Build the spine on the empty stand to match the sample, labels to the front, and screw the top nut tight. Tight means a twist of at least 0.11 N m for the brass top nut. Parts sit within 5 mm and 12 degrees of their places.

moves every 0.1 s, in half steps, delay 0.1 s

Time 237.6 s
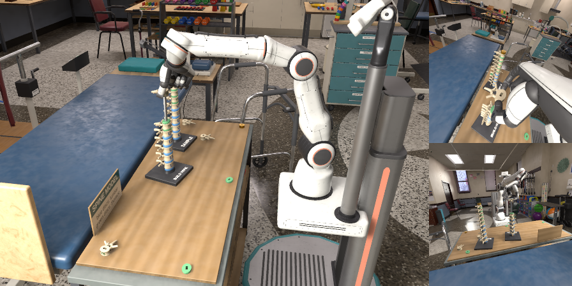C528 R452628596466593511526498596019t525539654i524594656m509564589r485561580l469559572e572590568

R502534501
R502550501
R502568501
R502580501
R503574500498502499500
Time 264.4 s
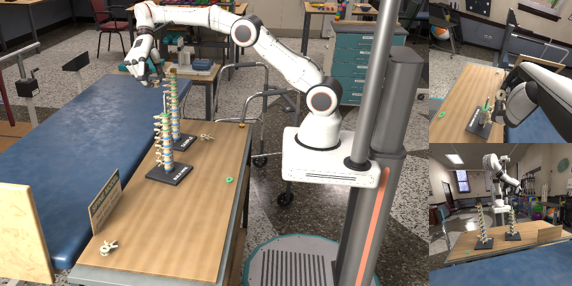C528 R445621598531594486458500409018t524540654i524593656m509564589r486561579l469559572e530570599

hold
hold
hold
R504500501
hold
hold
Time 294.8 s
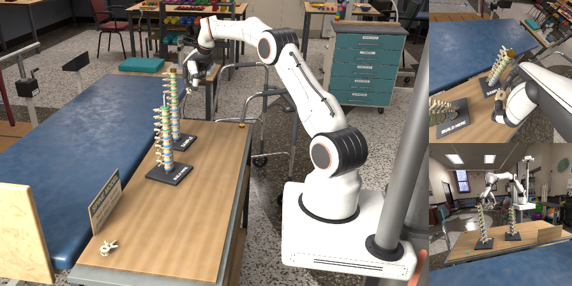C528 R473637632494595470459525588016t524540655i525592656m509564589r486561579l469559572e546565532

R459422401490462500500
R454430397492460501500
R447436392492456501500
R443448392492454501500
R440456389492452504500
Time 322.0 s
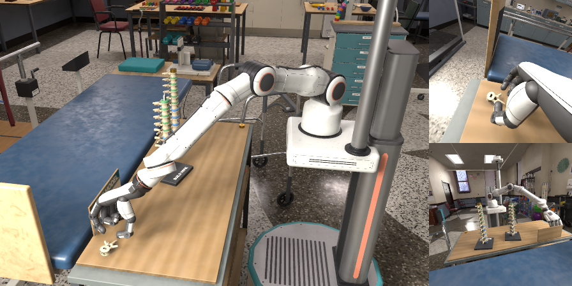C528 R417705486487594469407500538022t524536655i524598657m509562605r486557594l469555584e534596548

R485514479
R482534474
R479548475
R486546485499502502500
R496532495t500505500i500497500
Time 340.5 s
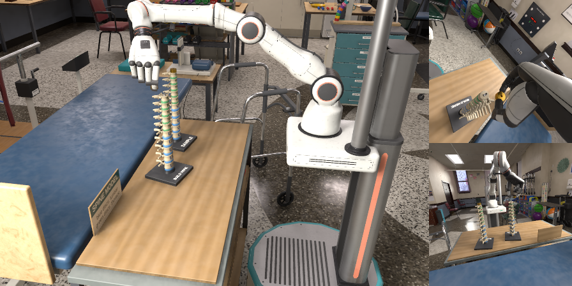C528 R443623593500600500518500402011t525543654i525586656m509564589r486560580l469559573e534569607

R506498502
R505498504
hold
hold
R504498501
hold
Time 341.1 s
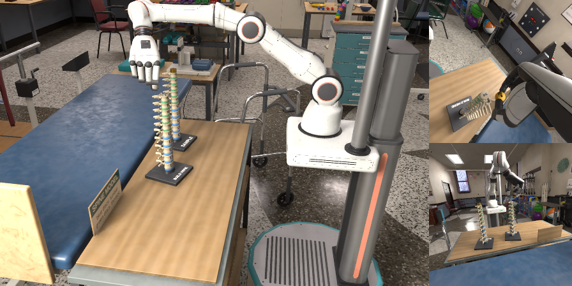C528 R444623593500600500518500402011t525543654i525586656m509564589r486560580l469559573e534569608

R509498501
R516500505
R529500508
R542502511
R540508509
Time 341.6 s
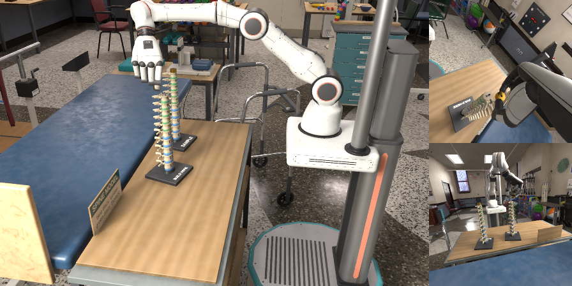C528 R448623595500600500518500402011t525543654i525586656m509564589r486560580l469559573e540561607

R527510507
R511512505
R505510504
R503508500
R503506500
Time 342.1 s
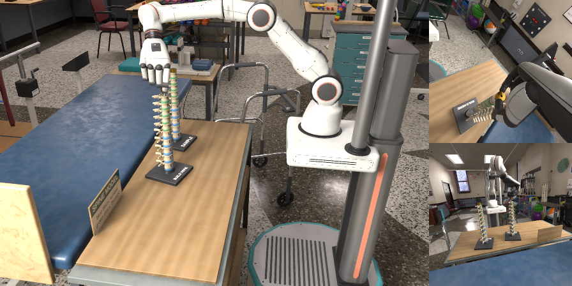C528 R452626596500600500518500402011t525543654i525586656m509564589r486560580l469559573e543558608

R503508500
R503508502
R502504501
hold
hold
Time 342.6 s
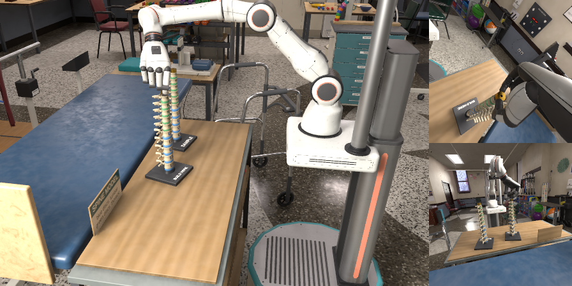C528 R452628596500600500518500402011t525543654i525586656m509564589r486560580l469559573e543559608

R503500502500508500500t500509498i502491496m500500501
R503500502500520500500t500510497i502490495
R503500502500536500500r499501499
R503500502500550500500i501489495m500500499
R503500502500566500500
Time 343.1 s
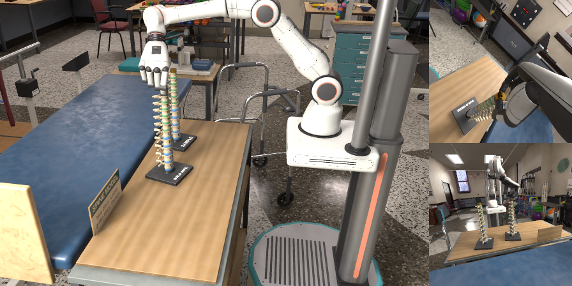C528 R452628596501600500494500400010t524544654i525586656m509564589r486561580l469559573e549552607

R502500504500578500500
R502502504500586503500
R504502505500590503500
R505502504502584501500
R505502504502574501500
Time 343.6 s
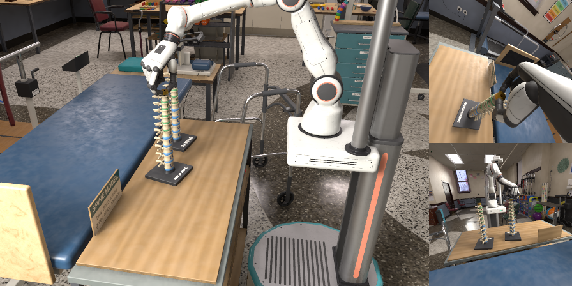C528 R452628596502600499426501433010t525543654i525586656m509564589r485561579l469559573e571539603

R505502504503566502500
R505502504503560502500
R506504502502554501500
R506504502502550501500
R506504502502546501500
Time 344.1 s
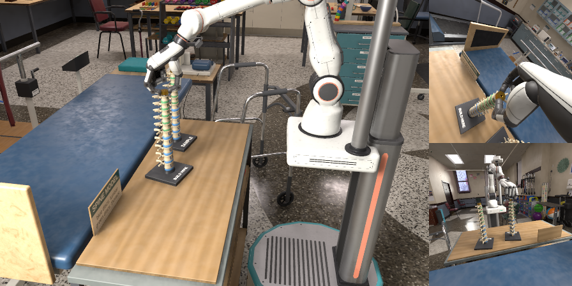C528 R452628597500600499403500477010t525544654i525586656m509564589r485561579l469559573e581535599

R506504502501542498500
R506504502501542498500
R506504502501542498500
R507504500501544498500
R507504500501546498500
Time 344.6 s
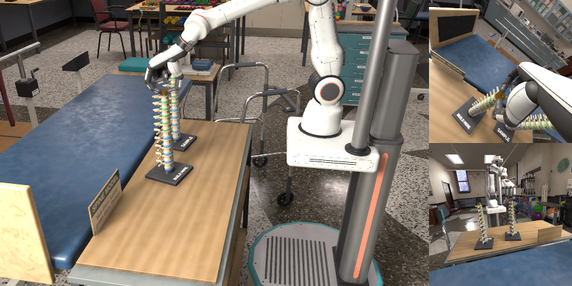C528 R452628597500600499402500522010t525544654i525586656m509564589r485561579l469559573e585534595

R507504500501552498500
R507506500502560497500
R507504500502570497500
R507504500502582497500
R507504500501590496500
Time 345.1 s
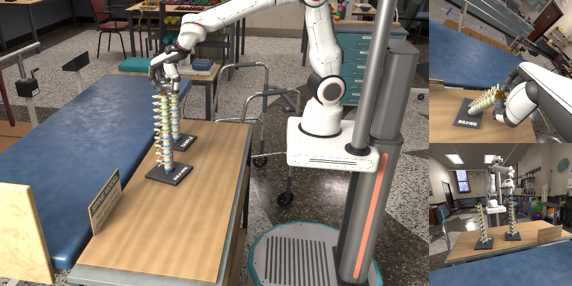C528 R452628597499600499427500568010t525544654i525586656m509564589r485561579l469559573e581535593

R506504499501590496500
R506504499501590496500
R506504499502590497500
R506502499501588496500
R506502499500586497500
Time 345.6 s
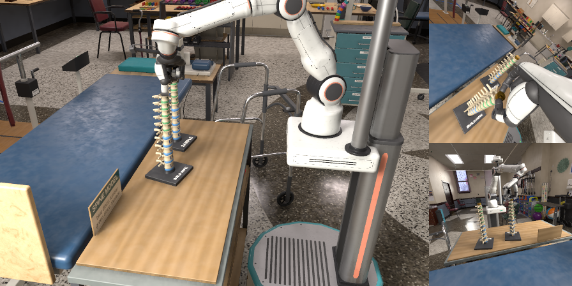C528 R453628596499600501510500599010t525543654i525586656m509564589r485561579l469559572e556547584

R504502501500578497500
R504502501500566497500
R503502500498550499500t500505498i501495498
R503502500498534499500t501500500i500500501
R503502500497520498500t500499500i500501500
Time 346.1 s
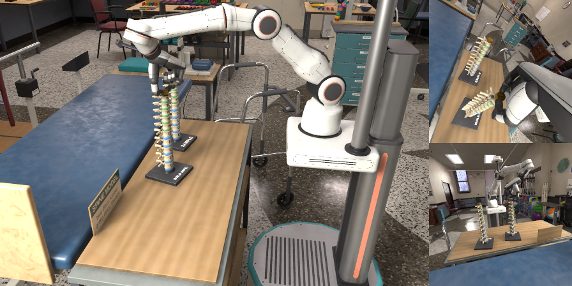C528 R453628596499600501559500581011t525543654i525586656m509564589r485561579l469559572e542560584

Rt500499500i500502500
Rt500498500i500502499
R504500501500500500500t500497500i500503500
Rt499493500i498509500m500498506r500497504l501498503
Rt499496500i499507500m500497510r501496505l501497505
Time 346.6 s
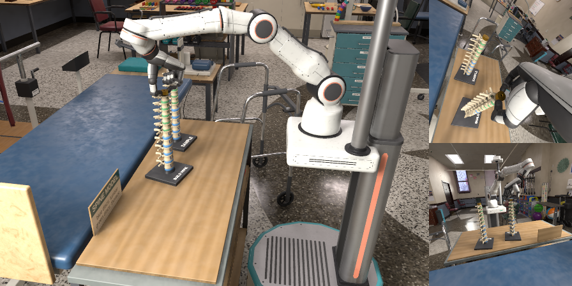C528 R453629596500600500564500577018t525538654i525591657m509563590r486560580l469559573e539563584

Rt499499500m500497511r500500507l501497508
Rm499500509r500499504
R502496501500492500500m499501506r500500503l500500504
R502492501500480500500m500501504r500500503l501500503
R503492502500462500500r500500503
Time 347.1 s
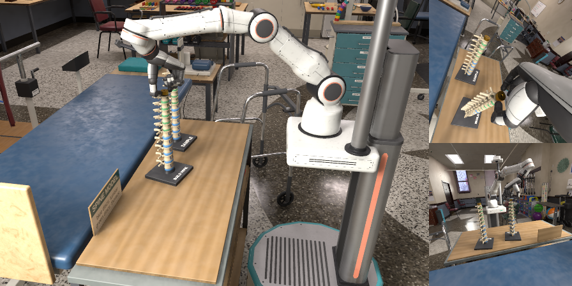C528 R453628596500600500560500580020t524537654i524596656m508561604r486558588l469556581e539562584

R505496504499442502500r500500503l501500502
R503498502499428502500r500500503l500500502
R503498502500422503500r500500503
R503498502500416503500r500499502
R503496502499412504500
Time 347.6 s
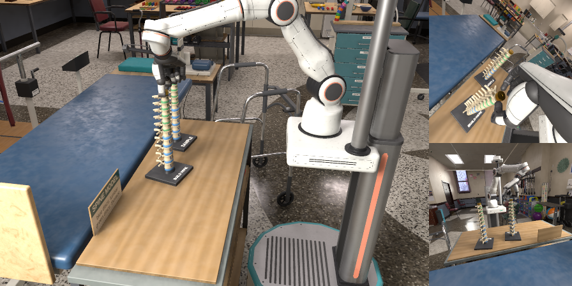C528 R453628596501600500495500600020t524537654i524596656m509562605r486558593l469556585e559545585

R502496504498412503500
R502498504498412503500
R502498504499412504500
R503496502498418506500
R503496502498424506500
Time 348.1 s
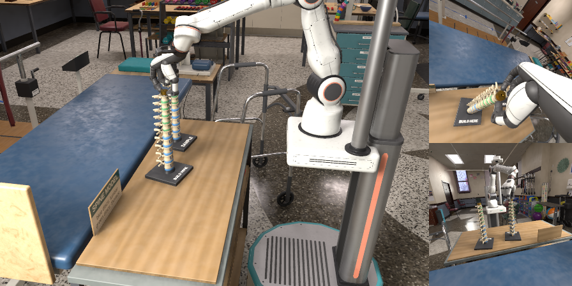C528 R453628596502600500424501564020t524537654i524596656m509562605r486557593l469556585e580535592

R502496504498434503500
R500496503498444503500
R499496504498450503500
R502496504498454503500
R502496504498456503500
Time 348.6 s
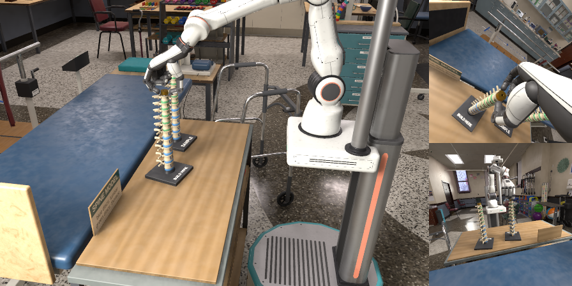C528 R453628597501600500402501520020t524537654i524596656m509562605r486557593l469556585e585534595

R500496503499458502500
R500498503499458502500
R500498503499456502500
R500498503499454502500
R500498500497450500500
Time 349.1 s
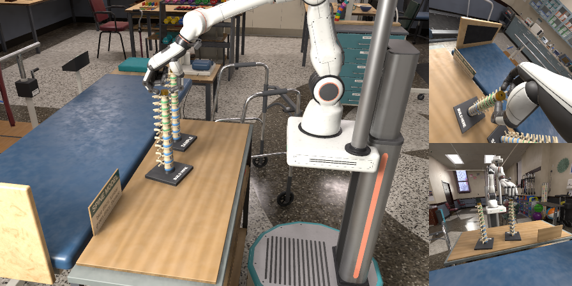C528 R452628597500600501403500475020t524537654i524596656m509562605r486557593l469556585e582535598

R500498500497446500500
R500498503497442500500
R502498501497436500500
R500498500498426499500
R500498500498420499500
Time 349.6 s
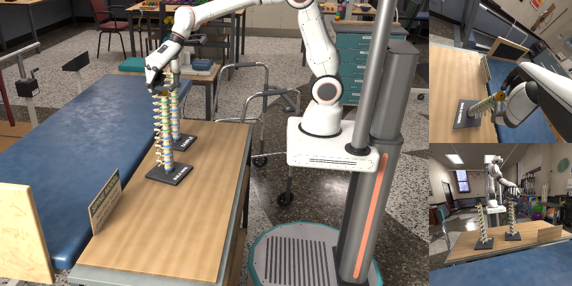C528 R452628596499600501428500430020t524537654i524596656m509562605r486557593l469556585e574538602

R500498500498414499500
R503498500497412498500
R503500500498416496500
R503500500500426497500t501505500i501495500
R503498500500446497500t501511500i501490500
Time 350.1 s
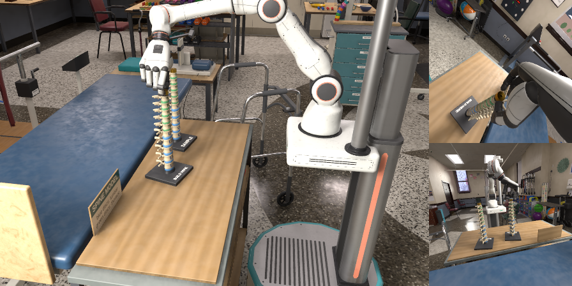C528 R452628596498600501504501400019t524538654i524595656m509562605r486557593l469556585e548554607

R503498500498468496500t500504500i500495500
Rt500501500i500495500
Rt499496499i500499499
R504500501501500498500t500501498i501495498m500500498r500500498l501500498
Rt501506497i502492496m500500495r500500496l501501496
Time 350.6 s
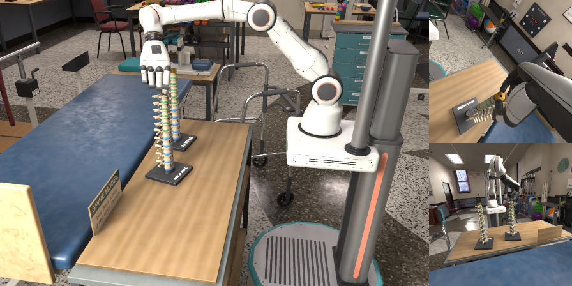C528 R452628596500600500518500402012t524541654i525588656m509562605r486557593l469556585e543558608

Rt501508497i502491496r500500496
Rt501509498i501490497m500500495r500500496l501501496
Rt501509498m500500496r500500496l501501497
Rm500500496r500501496l501501497
Ri502490495m500500496r500501496l500501497
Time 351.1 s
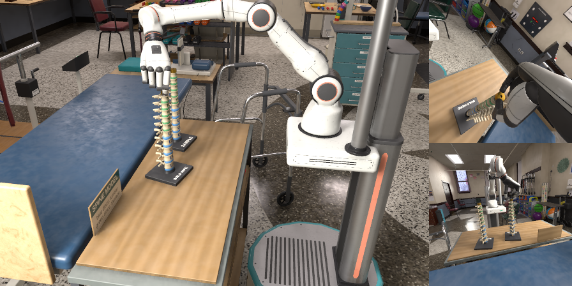C528 R452628596500600500518500402009t524544654i525586656m509562597r486557586l470557578e543558607

Rm500500496r499501496l500500497
Rm500500496r499501496l500501497
Rm500501496r499501497l500501497
R500500503500504500500
R502500504500512500500m500502498r500502498l500501498
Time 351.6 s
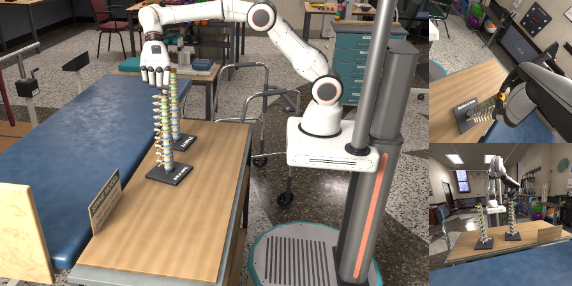C528 R452628596500600500517500401009t525544654i525585656m509563590r486559581l469559574e543558607

R502500504500524500500
R502500504500540500500
R502500504500556500500
R504500505499572502500
R504500505499582502500
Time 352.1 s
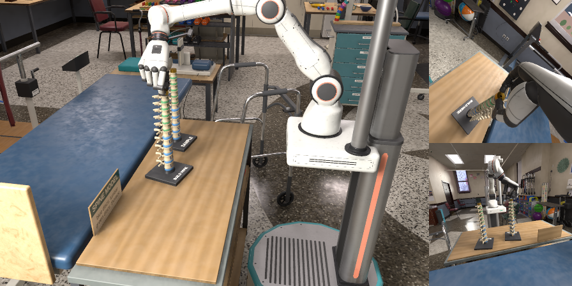C528 R452628596501600500475500403010t525544654i525586656m509564589r486560580l469560572e555548607

R504500505500588503500
R505500504500586503500
R506502505500580503500
R506502505500574503500
R505502504502564501500
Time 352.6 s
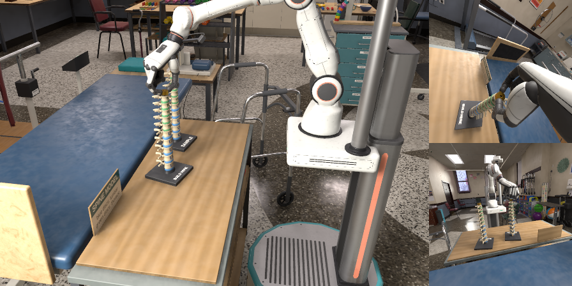C528 R452628596501600499419501442010t525544654i525586656m509564589r486560580l469560572e572538602

R506502502502556501500
R508502503502552501500
R506502502502550501500
R506502502502544501500
R506502502503542500500
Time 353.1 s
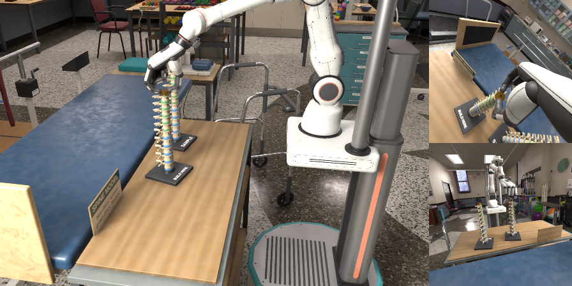C528 R452628597500600499400500493009t525544654i525586656m509564589r486560580l469560572e584534597

R507502500503542500500
R507502500501544498500
R507502500500546500500
R507504500501548498500
R507504500501554498500
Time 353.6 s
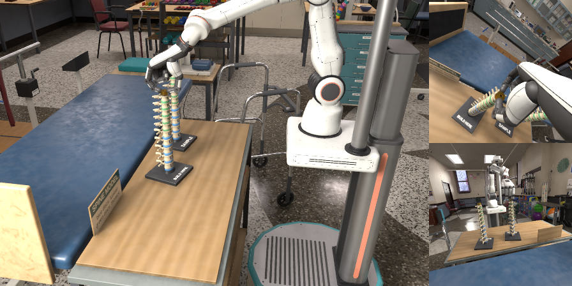C528 R452627597500600499406500534009t525544654i525586656m509564589r486560580l469560572e585534595

R507504500501564498500
R507504500501576498500
R507504500502584497500
R506502499502588497500
R506502499501592496500
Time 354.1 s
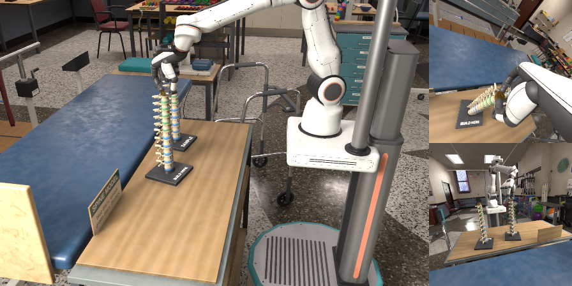C528 R452627597499600499451500587009t525544654i525586656m509564589r486560580l469560572e573538589

R506502499501592496500
R504502498501590496500
R504500498501586496500
R504500498501582496500
R504500498500572497500
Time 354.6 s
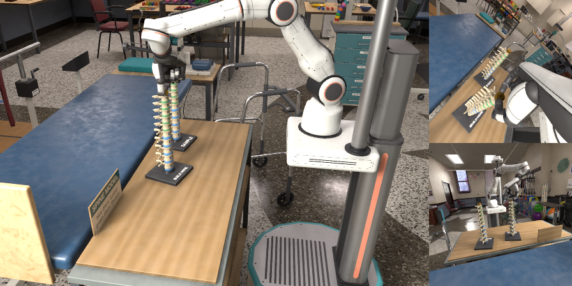C528 R453627596499600500524500597010t525544654i525585656m509564589r486560580l469560572e554549584

R503500500500560497500t499507497i501491496r500501499
R503500500500544497500t500503499i501496499
R503500500498530499500t501500500i500501500r500499500
R503500500498516499500t501499500r500499500
R503502500t501498500i500502500
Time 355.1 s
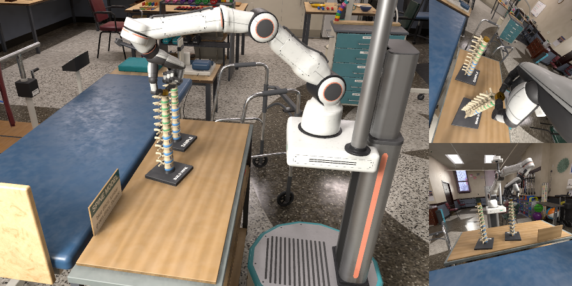C528 R453627596500600500563500577012t525543654i525587657m509564589r486560580l469560572e539563584

Rt500497500i500502500
Rt500495500i500505499m500500501r500500501l500500501
Rt499495500i499509499m500499507r500500505l500499502
Rt499497500i499506500m500497510r500499505l501497507
Rm500498511r500498510l501497509
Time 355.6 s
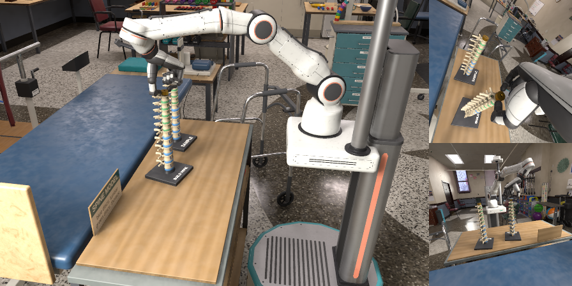C528 R453628596500600500564500577021t524537654i524596656m509562596r486559584l469558575e538563584

Rm500500508l500499505
R503498502500488500500m500501505r499499506l500500502
R505498504500474500500t500501500l501500502
R505496504499456502500m499500502r500500503l501500502
R503496502499438502500r500500502l501500502
